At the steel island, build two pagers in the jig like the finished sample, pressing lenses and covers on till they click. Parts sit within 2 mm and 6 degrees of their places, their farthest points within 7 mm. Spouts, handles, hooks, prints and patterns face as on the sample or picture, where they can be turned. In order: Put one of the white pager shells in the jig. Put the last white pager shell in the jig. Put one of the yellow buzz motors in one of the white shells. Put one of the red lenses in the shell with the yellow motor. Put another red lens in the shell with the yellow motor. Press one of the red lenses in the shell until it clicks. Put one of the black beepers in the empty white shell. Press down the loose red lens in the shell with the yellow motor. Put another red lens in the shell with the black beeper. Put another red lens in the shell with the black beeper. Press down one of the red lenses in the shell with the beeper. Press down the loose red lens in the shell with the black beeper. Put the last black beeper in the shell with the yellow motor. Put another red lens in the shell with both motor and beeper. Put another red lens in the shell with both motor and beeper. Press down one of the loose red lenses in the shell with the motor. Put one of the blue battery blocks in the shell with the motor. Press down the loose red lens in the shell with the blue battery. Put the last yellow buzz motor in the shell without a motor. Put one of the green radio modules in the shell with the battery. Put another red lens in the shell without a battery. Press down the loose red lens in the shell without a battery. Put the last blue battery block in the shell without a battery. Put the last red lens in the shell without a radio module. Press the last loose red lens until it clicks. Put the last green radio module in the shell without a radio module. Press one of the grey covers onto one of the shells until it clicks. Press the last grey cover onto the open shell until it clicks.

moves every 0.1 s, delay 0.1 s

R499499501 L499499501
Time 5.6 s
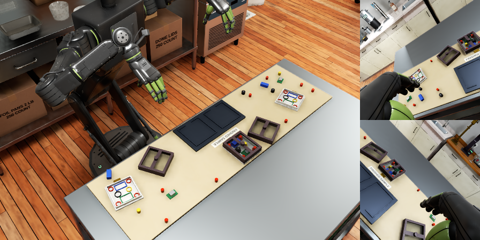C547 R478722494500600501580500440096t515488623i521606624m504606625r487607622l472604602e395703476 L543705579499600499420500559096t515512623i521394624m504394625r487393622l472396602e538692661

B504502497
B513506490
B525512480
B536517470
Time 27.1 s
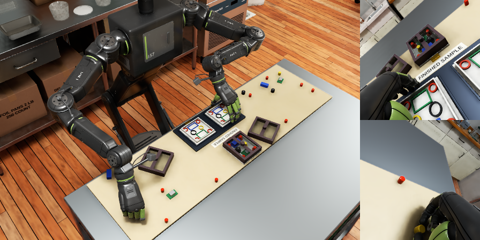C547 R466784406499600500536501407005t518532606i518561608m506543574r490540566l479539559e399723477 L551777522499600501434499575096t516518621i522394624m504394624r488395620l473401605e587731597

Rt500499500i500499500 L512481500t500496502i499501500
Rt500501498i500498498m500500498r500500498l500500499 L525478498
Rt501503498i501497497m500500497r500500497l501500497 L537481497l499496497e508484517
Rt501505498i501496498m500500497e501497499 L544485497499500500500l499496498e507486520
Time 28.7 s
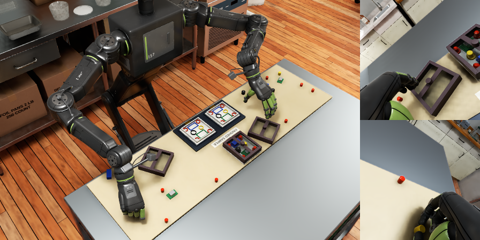C547 R466784406499600500536501407002t518534606i519558608m506544565r490541558l478541552e399722477 L585767518500600500434500575096t515516621i521391622m504390624r488389619l472393600e591723611

Lt500498501i496502501m500547488r500540498l502520508
Lt500497501i495503501m501560465r501566472l505553500
Lt500497501i496503501m502545456r502557452l507565473
Lm502521464r502529450l505545454
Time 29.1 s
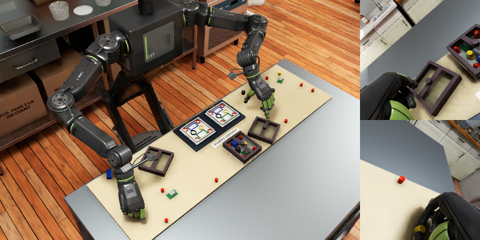C547 R466784406499600500536501407002t518534606i519558608m506544565r490542558l478541552e399722477 L585767518500600500434500575085t515514622i517392623m504436612r488431616l474416608e591723611

Lm501505483r500506472l503517463
Lm501502493r501500490l500502484
Lm500500497l500500495
R501496503 L504497501t500484502i500512502r501500499l500499496
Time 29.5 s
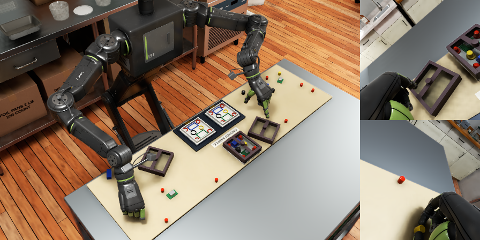C547 R466784406499600500536501407002t518534606i519558608m506544565r489542558l478541552e399722477 L585767518500600500434500575072t515513623i515394624m506456576r489460567l479462563e591723611

R502491505 L511494501t500483500i500512502r500500499
R507487513499499501500 L517494501t500485498i500512501
R515486526499497502500 L519498500t500491492i500504499
R522487537499496502500 L520501499t501489484
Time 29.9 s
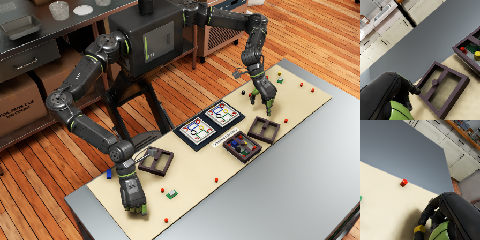C547 R468781410498600500537500407002t518534606i519558608m506544565r489542558l478541552e398722477 L590765517500600500434500576047t515495623i515409627m506456574r490460566l478461560e592723612

R526489543499496503500 L520503499t501490485i500505490
R528490547499496504500 L519504499t501489489i500509486
R529492548499495504500 L519504499t501489496i501510483
R529493548499495503500 L519505499t500493499i501510489
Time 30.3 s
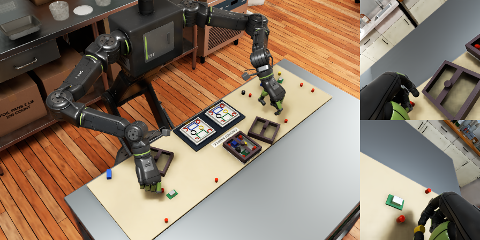C547 R480776428494600498543500410002t518534606i519558608m506544565r489542558l478541552e398721477 L599767517500600500434500575030t516482607i515418615m506456574r490460566l478461559e592723612

R529493549499495503500 L519506499i501510495
R529494549498495503500 L518506499i501510499
R529495548498495503500 L518507499t500501500i501505500
R529495548499495503500i500495497 L517508498i501505500
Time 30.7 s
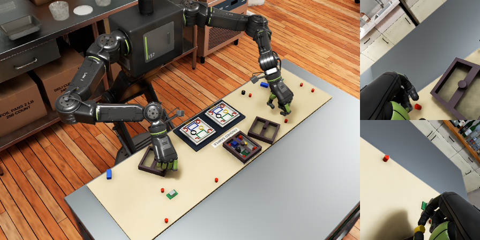C547 R493774449490599494550500413002t518534606i519558608m506544565r489542558l478541552e406722474 L608770516500600500434500576018t516476606i517430608m506456574r490460566l478461559e591724612

R529495548499495503500 L517508499499499500500t500499500e499501497
R529496548498495503500 L517509499t501497500i500502500e499501497
R529497548498495503500 L516510499t501496500e499502495
R529499548498495504500 L513512499t500498499i500503499m500500499r500500499
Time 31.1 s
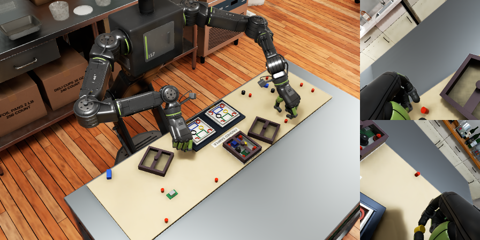C547 R506773470486599491556500417002t518534606i518558608m506544565r489542558l478541552e422724471 L615775515499600500434500575015t517475606i518434608m506456574r490460566l478461559e591725611

R529498548498495503500e554501503 L510512499t500498500i500501500m500500501r499500500
R529499549498495503500e555490505 L505511500t500499499i500502499m500500499r500500499
R529501549499495503500e556478508 Lt500499500i500499500m500500501r500500501
R524503541499495502500e548477511 L500499501
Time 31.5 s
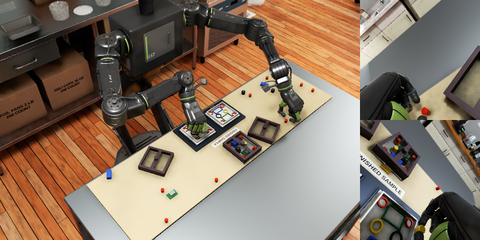C547 R519772492483598486562500422002t518534606i518558608m506544565r489542558l478541552e446724472 L619780514500600500434500575012t517473606i518435607m506456574r490460565l478461559e591727609

R516507528499497501500e534488511
R508506515499499501500e519498507
R501503506e508499503
Re501498500
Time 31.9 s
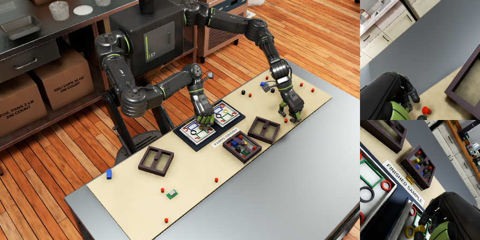C547 R526775502481597484565500424002t518534606i518558608m506544565r489542558l478541552e462718477 L620780515500600500434500575012t517472606i518434607m506456574r490460566l478461559e591727609

hold
R499499500
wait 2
R498500499 L497498500
hold
